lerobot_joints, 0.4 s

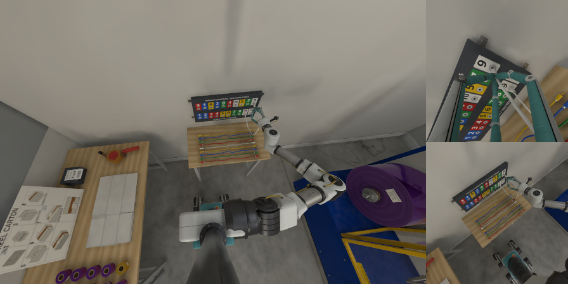R joints 35 74 -58 111 -12 -32 -89, 700 -383 287, 95 4 -31, -31 -1 -95, 4, tips 0 -10 200, 7 -1 195, -7 -1 196. Torso joints 432. Base. Camera 44 -17 1137, 44 -3 -89, -9 -100 -1
{"j1.pos": 34.8, "j2.pos": 74.4, "j3.pos": -58.0, "j4.pos": 111.4, "j5.pos": -11.8, "j6.pos": -32.1, "j7.pos": -89.3, "grip.pos": 2, "thumb_x.pos": 0.0, "thumb_y.pos": -10.5, "thumb_z.pos": 200.0, "index_x.pos": 6.7, "index_y.pos": -0.6, "index_z.pos": 195.1, "middle_x.pos": -7.4, "middle_y.pos": -0.6, "middle_z.pos": 195.6, "t1.pos": 432.1, "forward.pos": 0.0, "left.pos": 0.0, "turn_left.pos": 0.0}

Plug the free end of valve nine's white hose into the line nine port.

{"j1.pos": 35.0, "j2.pos": 73.3, "j3.pos": -58.1, "j4.pos": 109.7, "j5.pos": -12.1, "j6.pos": -31.3, "j7.pos": -89.6, "grip.pos": 4, "thumb_x.pos": 0.0, "thumb_y.pos": -8.6, "thumb_z.pos": 199.6, "index_x.pos": -9.2, "index_y.pos": -5.4, "index_z.pos": 188.2, "middle_x.pos": 9.5, "middle_y.pos": -5.5, "middle_z.pos": 188.3, "t1.pos": 432.1, "forward.pos": -0.2, "left.pos": 0.0, "turn_left.pos": 0.0}
